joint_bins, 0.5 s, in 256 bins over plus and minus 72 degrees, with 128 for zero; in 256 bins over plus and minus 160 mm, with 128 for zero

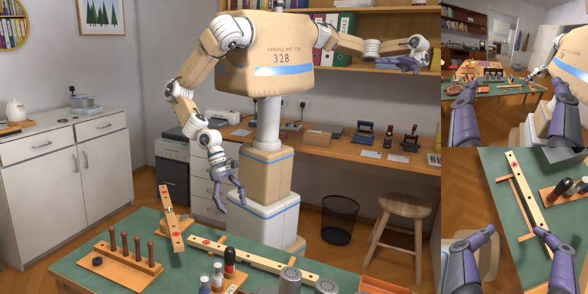R joints -44 13 19 111 -25 -32 114, 207 -396 134, 55 -1 -84, -2 -100 0, 67, tips 0 -43 146, 0 41 146. L joints 53 64 -38 76 -84 65 122, 373 293 557, 2 -100 -7, -97 -3 22, 126, tips 0 75 146, 0 -74 147. Torso joints 716. Base. Camera 888 -1066 666, -71 63 -33, 66 75 1

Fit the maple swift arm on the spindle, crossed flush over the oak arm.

161 162 122 84 96 147 127 137 128 128 128 128 128 128 128 128 128 128 128 128 128 255 128 128 128 128 128 128 128 128 128 128
